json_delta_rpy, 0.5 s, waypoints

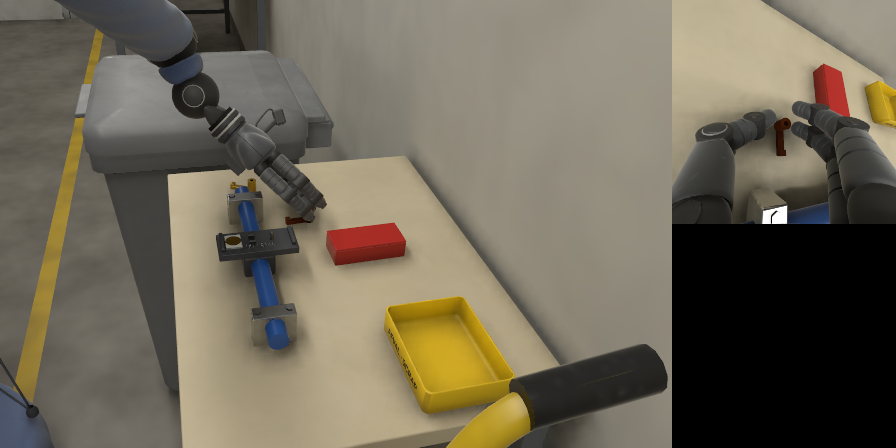R 872 -28 851, 70 -26 -67, 9 -89 44, 20, tips 0 -22 176, 15 20 178, -15 21 178. Base. Camera 774 -934 1420, 14 82 -56, 99 -13 5

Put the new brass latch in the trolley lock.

{"arm": {"position": {"x": -5.1, "y": 4.9, "z": 24.8}, "rotation": {"roll": 0.0, "pitch": 0.0, "yaw": -0.5}, "grip": 0.15, "thumb": {"thumb_x": 0.0, "thumb_y": -0.7, "thumb_z": 0.0}, "index": {"index_x": 0.0, "index_y": 1.5, "index_z": 0.0}, "middle": {"middle_x": 0.0, "middle_y": 1.0, "middle_z": 0.0}}}
